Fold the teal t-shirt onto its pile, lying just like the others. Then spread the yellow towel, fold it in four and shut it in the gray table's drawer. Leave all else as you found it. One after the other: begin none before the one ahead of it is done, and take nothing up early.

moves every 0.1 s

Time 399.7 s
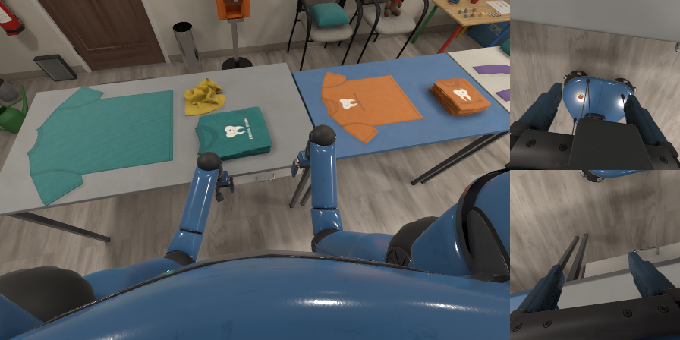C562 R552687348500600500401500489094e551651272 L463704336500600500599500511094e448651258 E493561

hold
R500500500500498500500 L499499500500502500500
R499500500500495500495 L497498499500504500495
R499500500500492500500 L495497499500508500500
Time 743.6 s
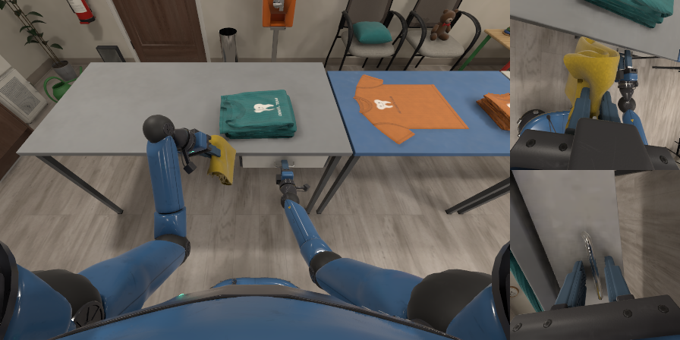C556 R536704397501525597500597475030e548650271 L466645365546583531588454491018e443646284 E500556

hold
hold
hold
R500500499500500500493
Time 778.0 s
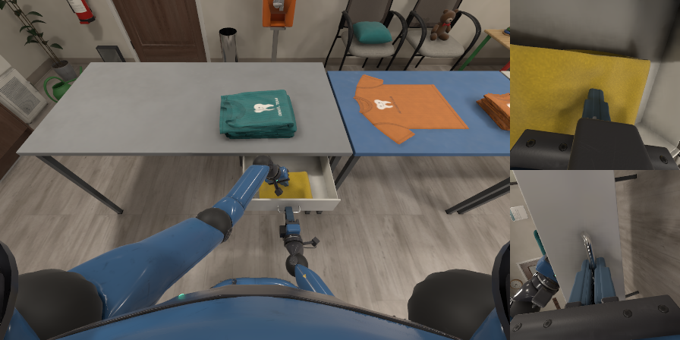C556 R535704338500524597500597476008e566650219 L538709372551585514586449495000e472634297 E500556

hold
hold
L500503499
L500504499
L500504500
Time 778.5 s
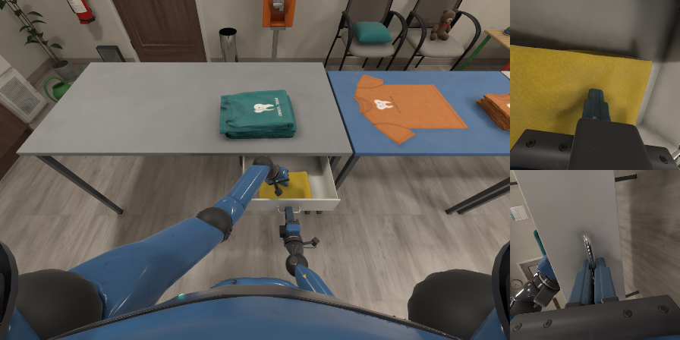C556 R535704339500524597500597476008e566650220 L538710372551585514586449495000e472634297 E500556

L500503499500500500500
hold
hold
L502503499
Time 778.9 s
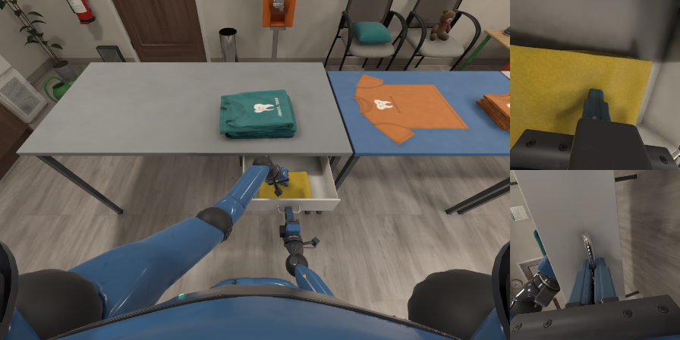C556 R535704339500524597500597476008e566650220 L538710372551585514586449495000e472634297 E500556

L504503499
L506503499
L508503499
L510503499
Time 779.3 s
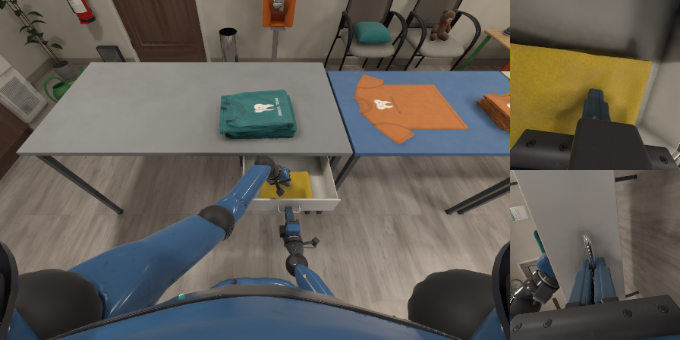C556 R535704339500524597500597476008e566650220 L540710372551585514586449495000e474633298 E500556

L511503498
L511503498
L511503498
L510503498
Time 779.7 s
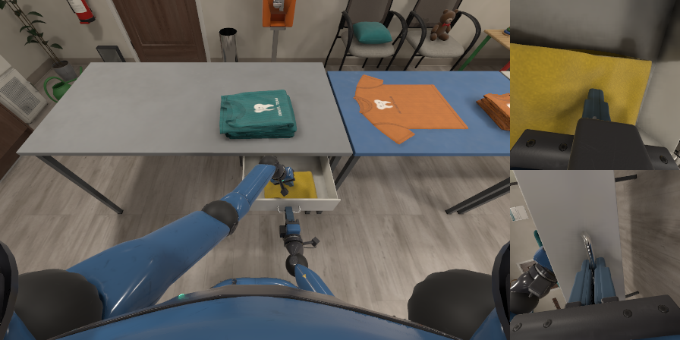C556 R535704339500524597500597476008e566650220 L544710372551585514586449495000e477630300 E500556

L510503498
L511503498
L511503498
L511503498
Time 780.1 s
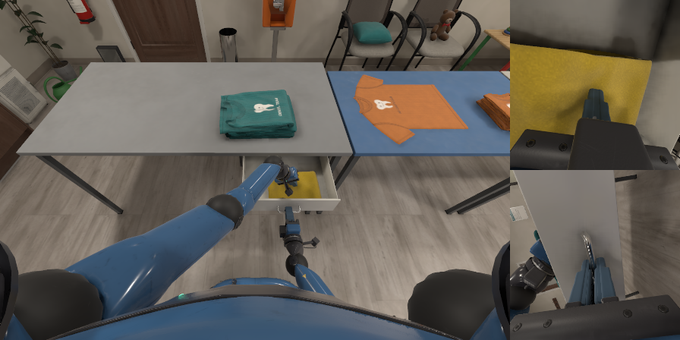C556 R535704339501524597500597476008e566650220 L548710372551585514586449495000e481626303 E500556

L511503498
L510503498
L508503497
L505502497
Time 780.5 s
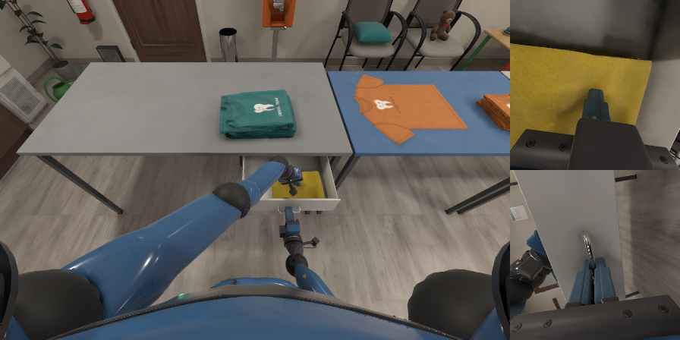C556 R535704339501524597500597476008e566650220 L552710372551585514586449495000e486618307 E500556

L503502497
L502502497
Le500503497
Le499505496
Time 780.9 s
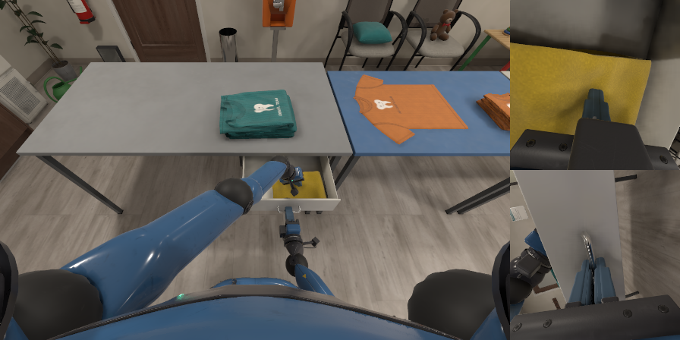C556 R535704339501524597500597476008e566650220 L553710372551585514586449495000e486616308 E500556

Le500502498
Le500500499
Le500500499
Le500501499
L498503498e498503498
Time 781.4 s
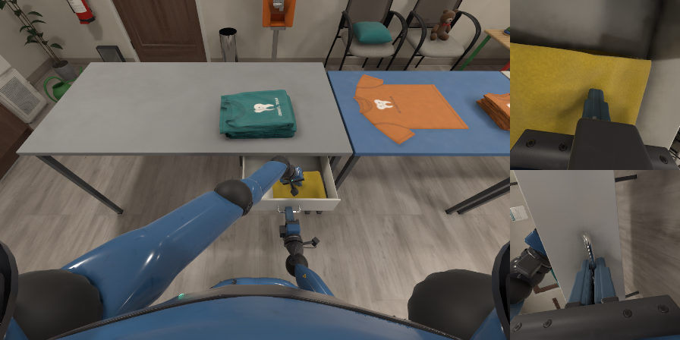C556 R535704339500524597500597476008e566650220 L553710372551585514586449495000e486617308 E500556

L496503498e496505497
L493503498e492513493
L490503498e488520489
L487503498
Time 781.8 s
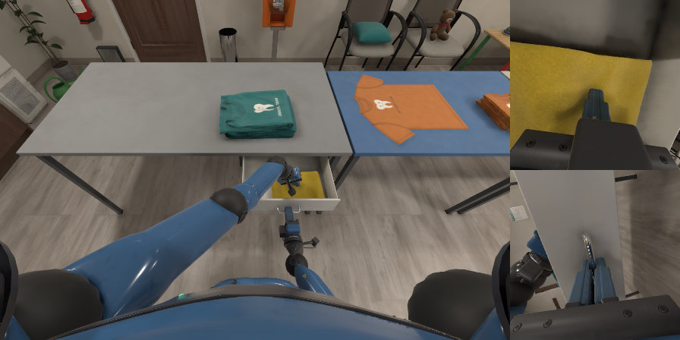C556 R535704339500524597500597476008e566650220 L550710372551585514586449495000e483622305 E500556

L486503498
L485503498
L485503499
L485503499
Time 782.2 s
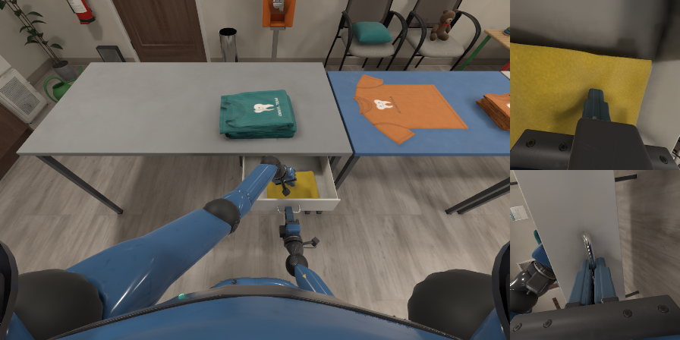C556 R535704339500524597500597476008e566650220 L545710372551585514586449495000e478629301 E500556

L486503498
L486503498
L485503499
L486503499
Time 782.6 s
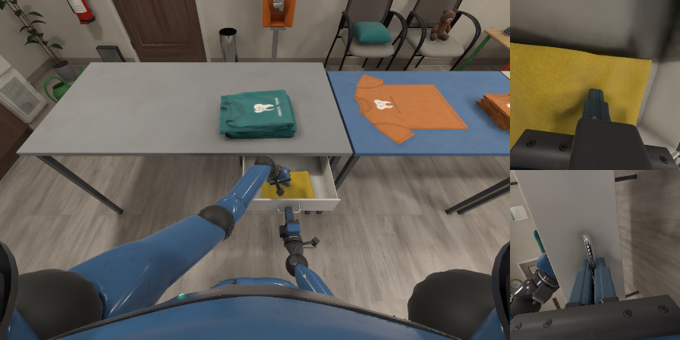C556 R535704339500524597500597476008e566650220 L539710372551585514586449495000e473633298 E500556

L486503498
L485503498
L485503499
L486503499
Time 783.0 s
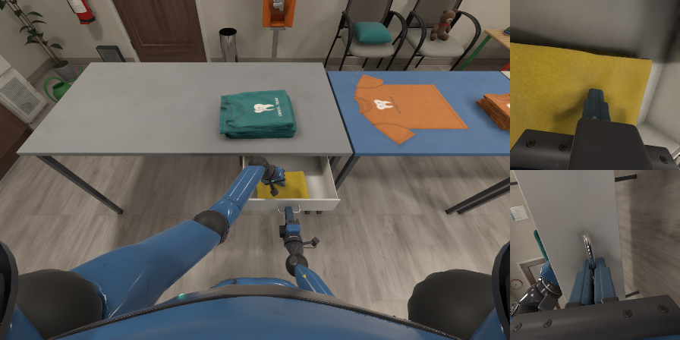C556 R535704339500524597500597476008e566650220 L533710372551585514586449495000e470636296 E500556

L486503499
L487503498
L488503498
L491503499
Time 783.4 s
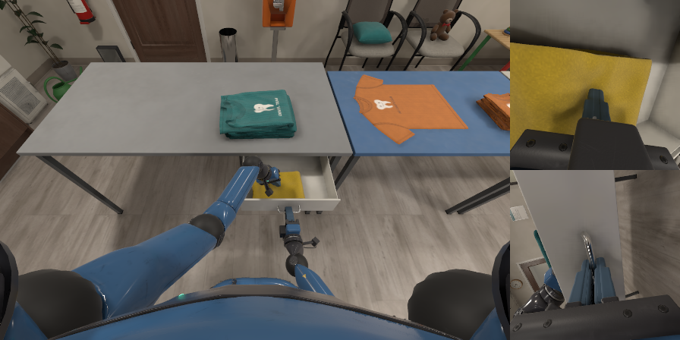C556 R535704339500524597500597476008e566650220 L528710372551585514586449495000e467638294 E500556

L493503499
hold
hold
hold
hold
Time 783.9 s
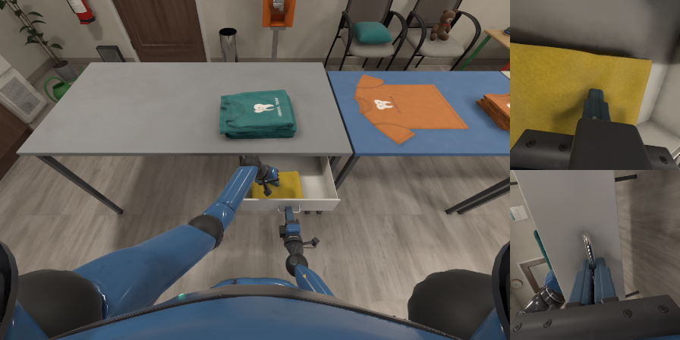C556 R535704339500524597500597476008e566650220 L527710372551585514586449495000e466638293 E500556

L498500499500500501510
L498497499500500502517
L499493499499500504500
L500490499499500505524
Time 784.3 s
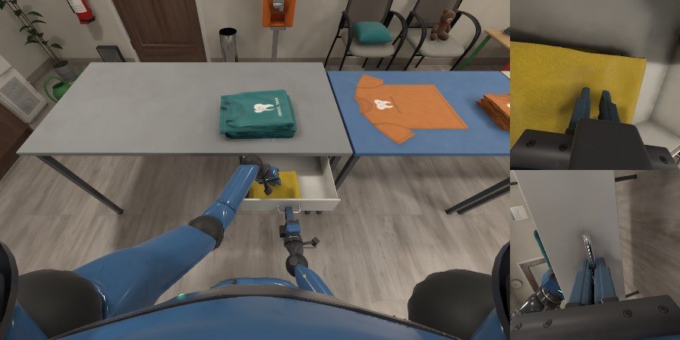C556 R535704338500524597500597476008e566650219 L527708372548587514588452496023e466639293 E500556

L502489499500499506500
L504490499500499508510
L507492500500499510500
L510494500500499511511
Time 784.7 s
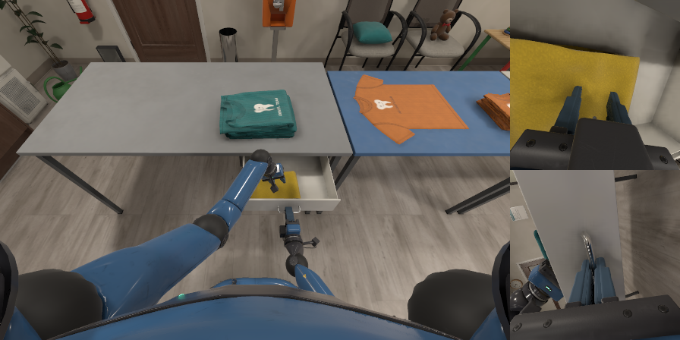C556 R535704338500524597500597476008e566650219 L529704372536592515593464497046e470637293 E500556

L510496499500499512500
L510496499500499513510
L510496498500500513500
L509495499500500512508
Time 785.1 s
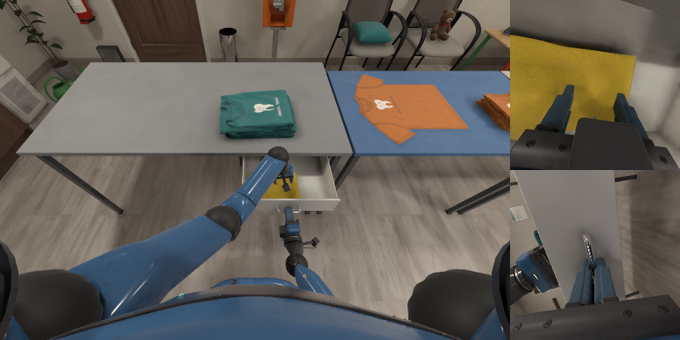C556 R535704338500524597500597476008e566650219 L533703371518597515598483498067e478632296 E500556

L509496499500499511500
L508496499500499510504
L506497499500499507500
L504497499500500505500
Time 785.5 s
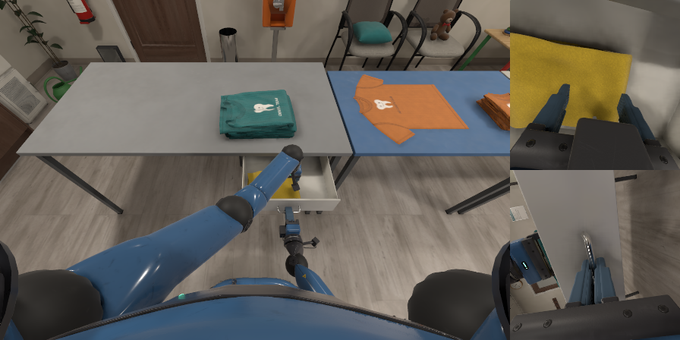C556 R535704338500524597500597476008e566650219 L536701371504599515600496499073e486624300 E500556

hold
hold
hold
hold
R500498500
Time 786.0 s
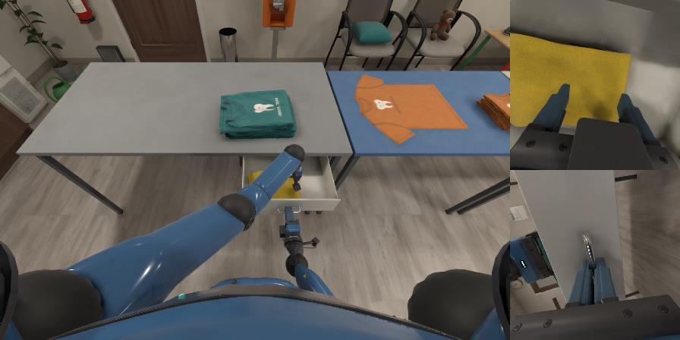C556 R535704338500524597500597476008e566650219 L536701371503599515600497499073e487623301 E500556

Re502504498 L501499500e500506499
R500497500e503508496 Le499513497
Re503511495 L500499499e498518496
Re503513494 Le498519497
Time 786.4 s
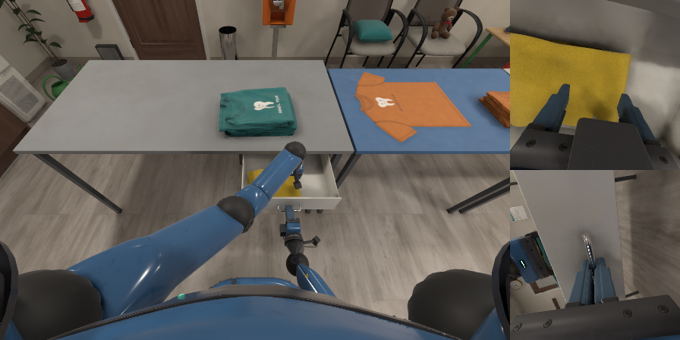C556 R535700338500525597500597475008e567648218 L537696371503599515600497499073e487623300 E500556

Re504515494 Le498520497
Re504515494 Le499521498
R500498500e503515495 Le499519498
Re503513496 L500500499e500516499
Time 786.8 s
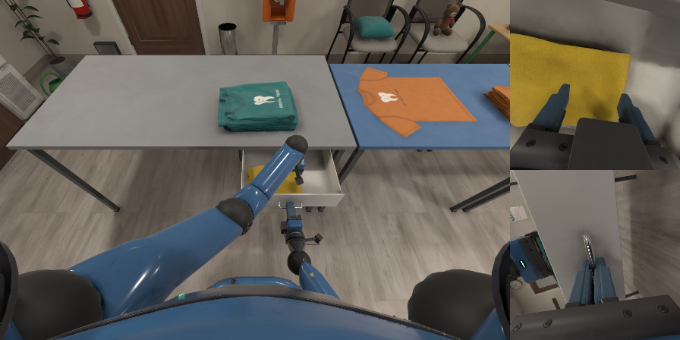C556 R535692338500524597500597476008e568647215 L537689371503599515600497499073e486625299 E500556

Re502510497 Le500512499
L500500500
Re501503499 Le500503500
hold
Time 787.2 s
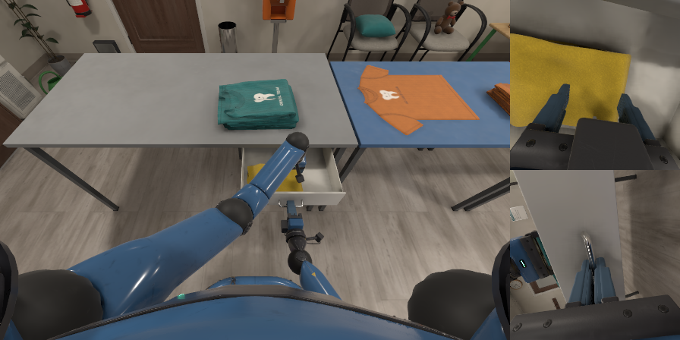C556 R535689338500524597500597476008e569647214 L537686371503599515600497499073e486625299 E500556

hold
hold
hold
L500502499
L500504499500500501500
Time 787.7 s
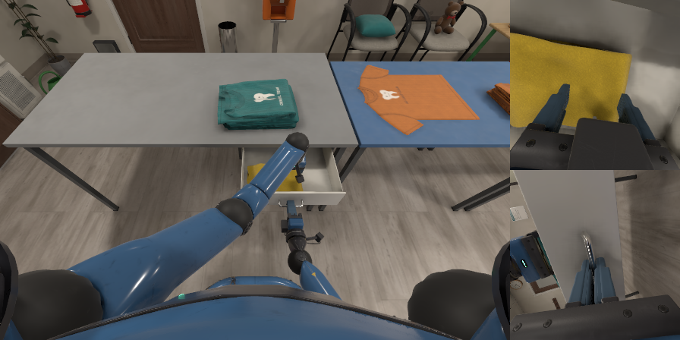C556 R535689338501524597500597476008e569648214 L537687371503599515600497499073e486625299 E500556

L500505499
L500506500
L500508499500499501500
L500509499
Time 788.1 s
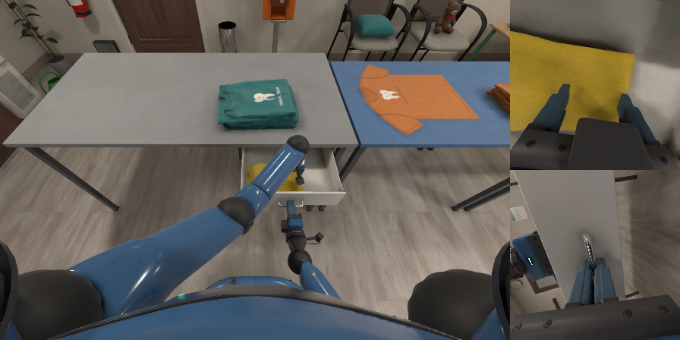C556 R535689338501524597500597476008e569648214 L537690371501599515600499500073e487625299 E500556

L500509499
L500509499500500501500
L500509499
L501507499
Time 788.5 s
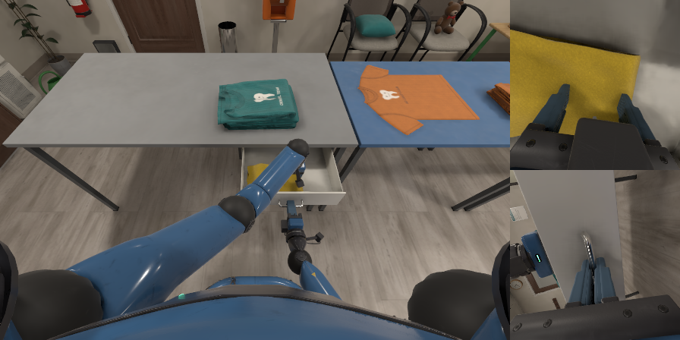C556 R535689338501524597500597476008e569648214 L537694371500599515600500500073e488623300 E500556

L500506499499500500500
L499506499499500501500
hold
hold
hold
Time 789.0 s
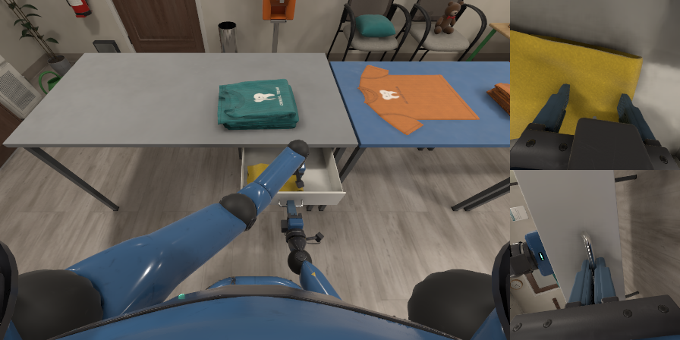C556 R535689339501524597500597476008e569648214 L537695371500599514600500500073e488622301 E500556

L499502499
L499503499
hold
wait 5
L498502499500500500493
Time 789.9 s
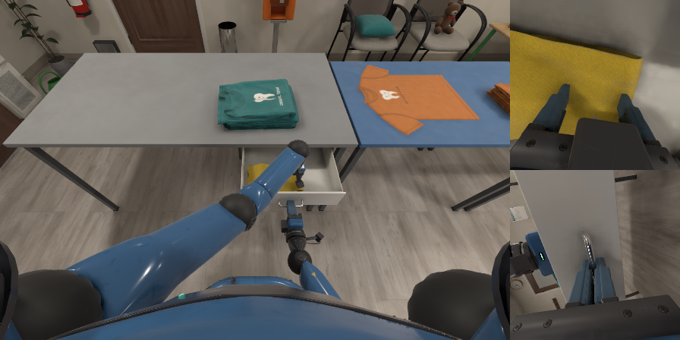C556 R535689339501524597500597476008e569648214 L537695371500599514600500500073e488622301 E500556

L496503499500500500490
L495503499500500500490
L495502499500500501490
L495502499500500501490
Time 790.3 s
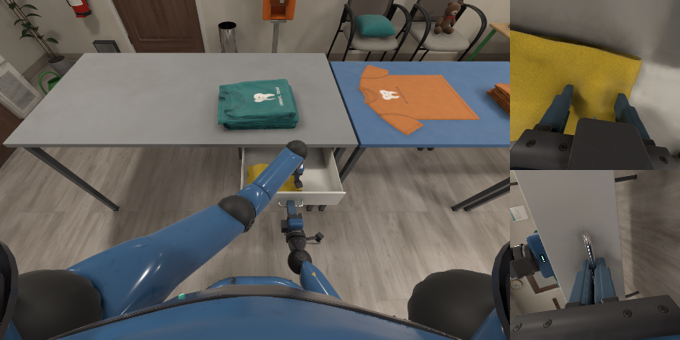C556 R535689339501524597500597476008e569648214 L536695371500599515600500500063e487623300 E500556

L495503499499500500490
L495503499499500500490
L495502499500500500490
L496502499500500500490
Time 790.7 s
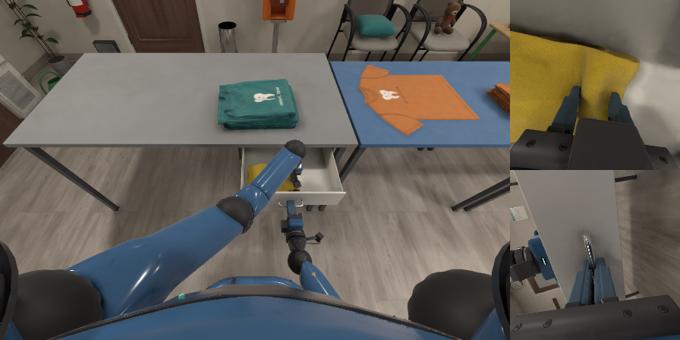C556 R535689339501524597500597476008e569648214 L534695371500599514600500499044e486625300 E500556

L496503499500500501490
L495503499500500501490
L495503499500500500490
L494503499500500500492
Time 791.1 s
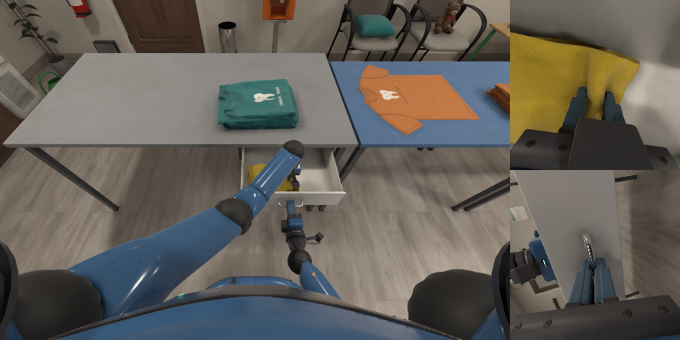C556 R535689339501524597500597476008e569648215 L533695371500599515600500499027e485626299 E500556

L494503499500500501490
L494503499499500501490
L494503499499500500490
L494503499500500500490
